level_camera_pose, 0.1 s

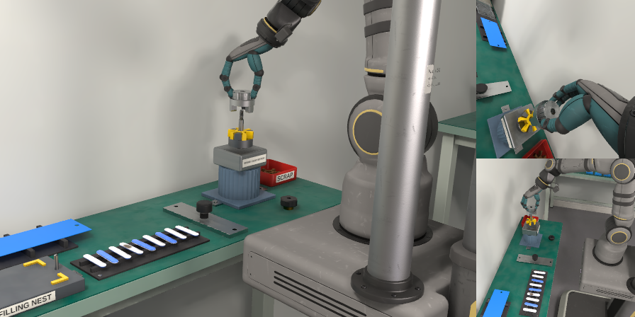R 15 243 1310, 0 100 0, -95 0 32, 31, tips 13 16 104, 20 59 105, 5 60 105. Base. Camera 1264, 1 28 96, 100 -3 0
R504561577500600500405500532031t500500500i500500500m500500500 B500500500

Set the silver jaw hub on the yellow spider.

R504562578500600500405500531016t502524493i499488497m500487496
